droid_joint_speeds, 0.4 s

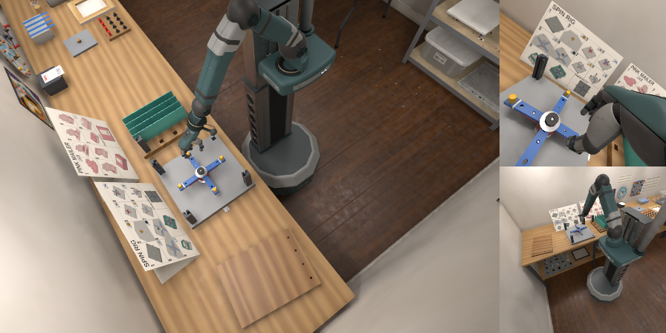R joints 87 33 113 -1 10, 106 -555 988, 11 3 -99, -10 -99 -4, 31, tips 15 15 124, 15 78 125, 6 43 74. Torso joints 722. Base. Camera 772 -633 2100, -38 19 -90, 58 81 -8

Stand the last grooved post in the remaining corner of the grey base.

[0.33, 0.35, -0.74, 0.51, -0.45, 0.68, 0.000, 0.000, 0.000, 0.000, 0.000, 0.000, 0.000, 0.000, 0.000, 0.000, 0.000, 0.000, 0.000]
